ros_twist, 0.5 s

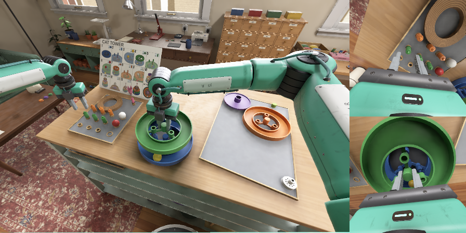R 522 45 111, 0 1 -100, -29 -96 -1, 25. L 665 463 90, 0 1 -100, 17 -99 -1, 39. Base. Camera 138 2 559, 70 0 -71, 0 -100 0

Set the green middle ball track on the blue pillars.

right_twist: {linear: {x: 0.000, y: -0.001, z: 0.001}, angular: {x: 0.00, y: 0.00, z: 0.00}}
right_gripper: {position: 0.000}
left_twist: {linear: {x: 0.000, y: -0.001, z: -0.007}, angular: {x: -0.01, y: 0.01, z: 0.00}}
left_gripper: {position: 0.039}
cmd_vel: {linear: {x: 0.000, y: 0.000}, angular: {z: 0.000}}
